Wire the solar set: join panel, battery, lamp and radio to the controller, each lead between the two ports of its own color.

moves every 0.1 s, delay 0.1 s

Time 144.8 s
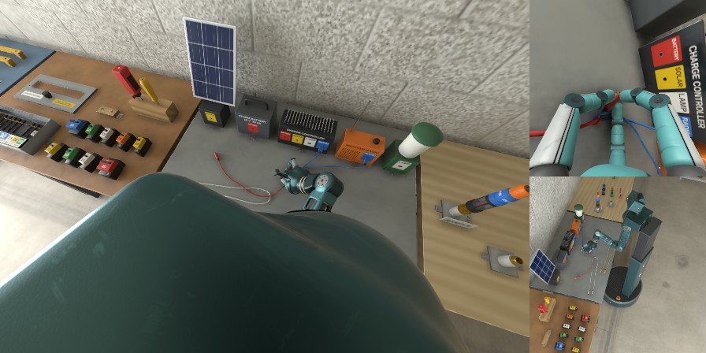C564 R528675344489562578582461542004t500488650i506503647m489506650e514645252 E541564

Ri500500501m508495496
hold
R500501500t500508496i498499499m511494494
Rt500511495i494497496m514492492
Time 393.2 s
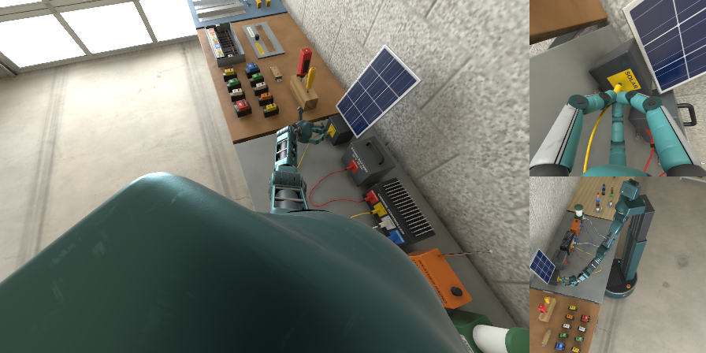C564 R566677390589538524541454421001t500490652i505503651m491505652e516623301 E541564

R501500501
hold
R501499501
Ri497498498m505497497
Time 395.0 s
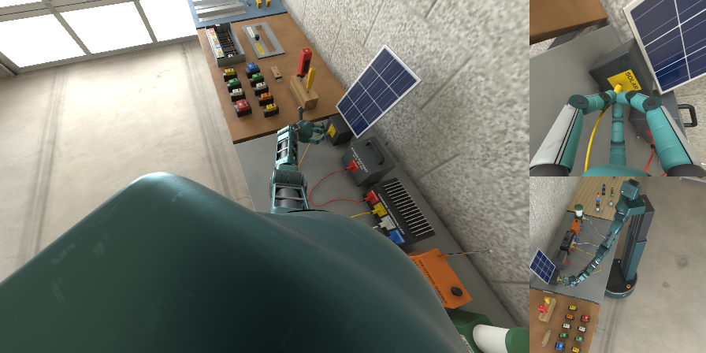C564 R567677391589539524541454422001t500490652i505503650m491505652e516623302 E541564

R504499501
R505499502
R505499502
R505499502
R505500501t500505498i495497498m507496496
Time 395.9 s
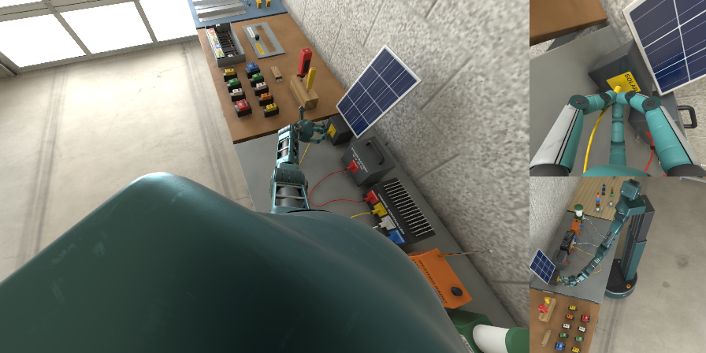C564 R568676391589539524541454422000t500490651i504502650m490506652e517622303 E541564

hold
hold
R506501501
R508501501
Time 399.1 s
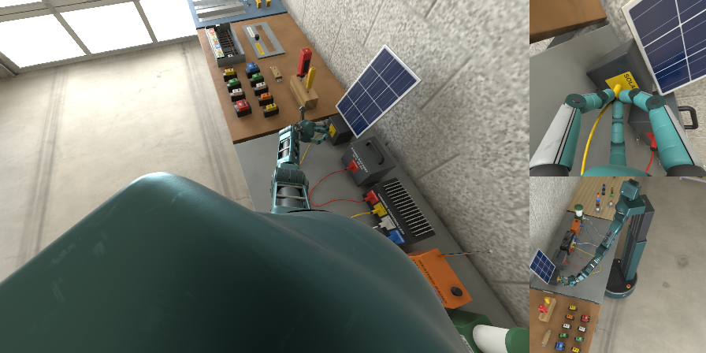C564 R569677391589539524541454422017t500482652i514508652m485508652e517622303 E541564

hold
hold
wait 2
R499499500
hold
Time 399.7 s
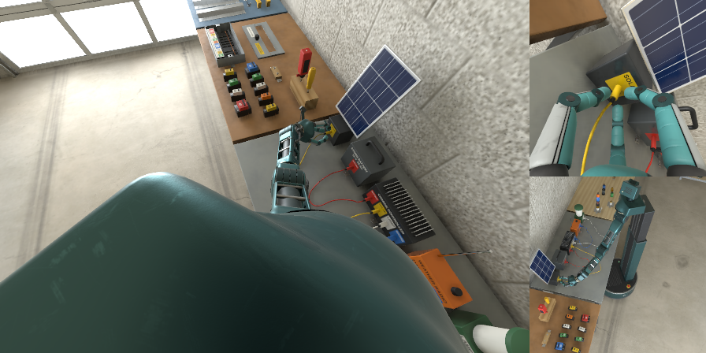C564 R569677391589538524541454422025t500479653i518510652m482510653e517622303 E541564

R498499499
R498499499
R497498498t500498500i503502500m497501500
R494496497499500502500t500492500i508504500m493504500
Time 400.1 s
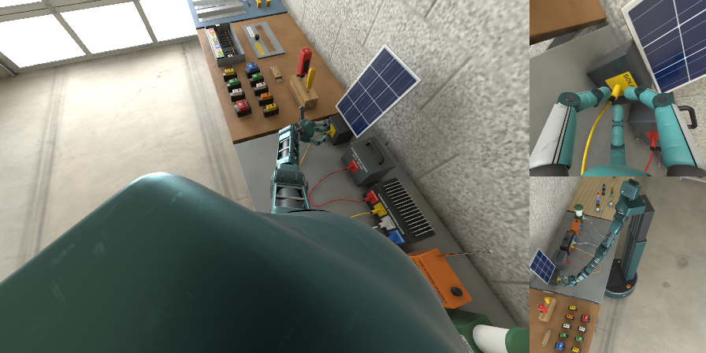C564 R568676391589539524541454422025t500479653i518510652m482510653e516623302 E541564

R491495495499500503500t500492500m492504500
R488492493498500505500i505503500
R486490491498500506500
R485488490498500506500t500499500
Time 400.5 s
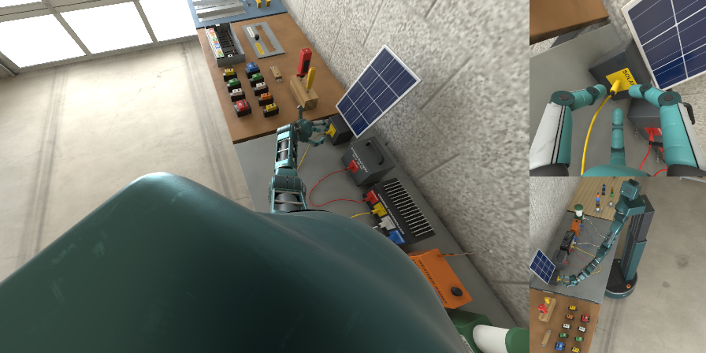C564 R564674389587544523544454422042t500471653i525514652m475515653e515627297 E541564

R487488490498500506500
R490489492498500505500
R494491493499501503500
R497495496499501502500
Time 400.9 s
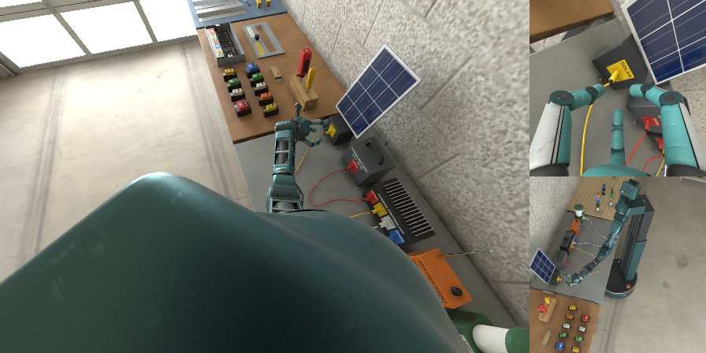C564 R559669385583551522548456424043t500470653i526515653m474515653e514630293 E541564

hold
R500500500500500500500
hold
R499499500t500498500i503502500m498501500
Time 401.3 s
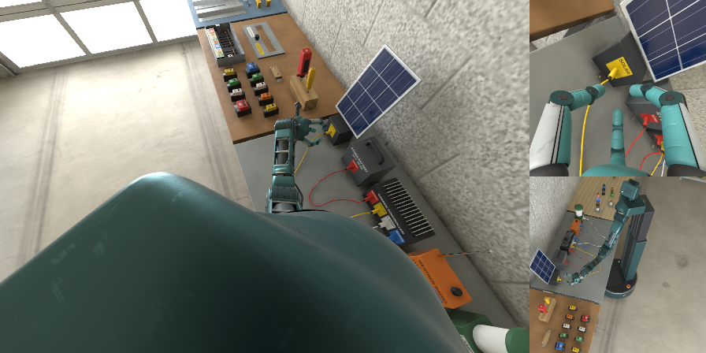C564 R558669384583552522548456424043t500470653i526515653m474515653e514630292 E541564

R495493498499500501500t500492500i507504500m493504500
R490486496499500503500t500487500i512507500m489507500
R484479495498500505500t500484500i514508500m486508500
R481474494498500506500t500483500i516509500m485509500
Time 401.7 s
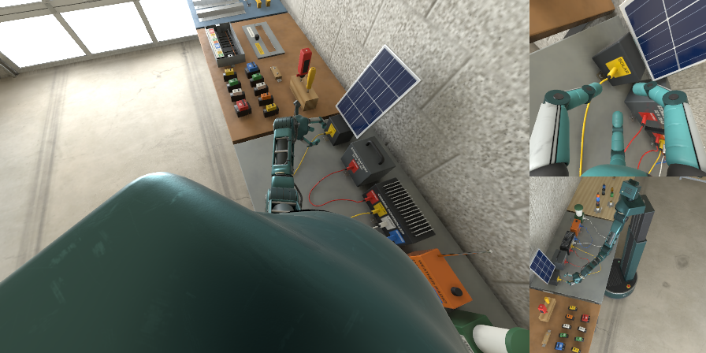C564 R555665383581554521549457424063t500459653i534520653m466520653e513631292 E541564

R479470493498500507500
R479470492497500507500
R481471494497501507500
R484476495498501506500
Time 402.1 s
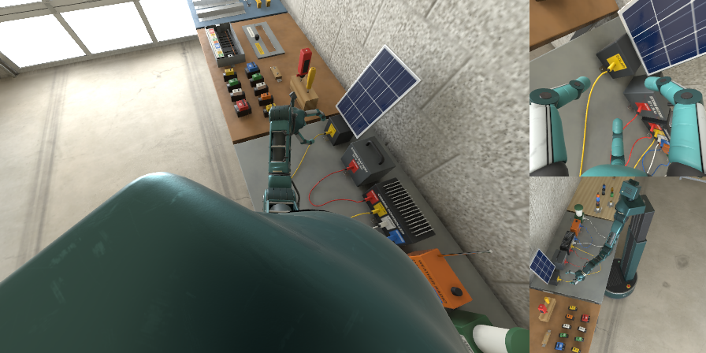C564 R547653380575563520553459426092t500446653i547527653m453527653e511630293 E541564

R488481496499501505500
R491486497499500503500
R495492499499500502500
hold
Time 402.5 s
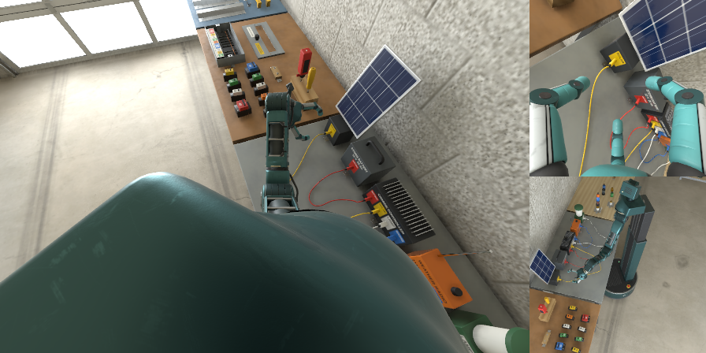C564 R542646379572567518555461426092t500445653i548527653m453527653e510628295 E541564

R500500500
hold
hold
hold
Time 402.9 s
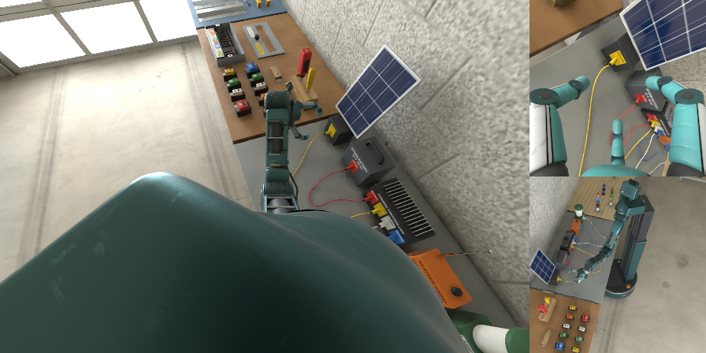C564 R541646379571568518555461426092t500445653i548527653m453527653e510628295 E541564

hold
hold
hold
hold
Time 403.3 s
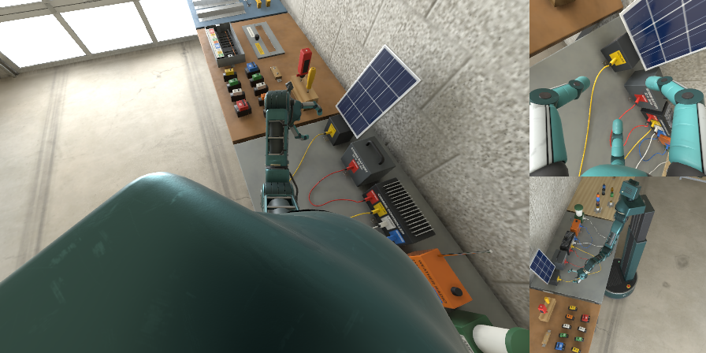C564 R542646379571568518555461426092t500445653i548527653m453527653e510628296 E541564

hold
hold
hold
hold
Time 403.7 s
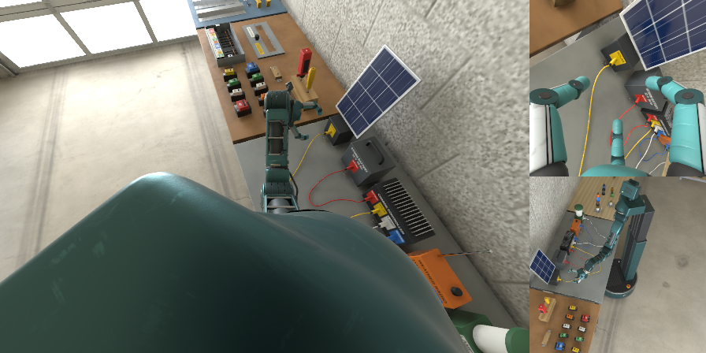C564 R542646379571568518555461426092t500445653i548527653m453527653e510628296 E541564

done
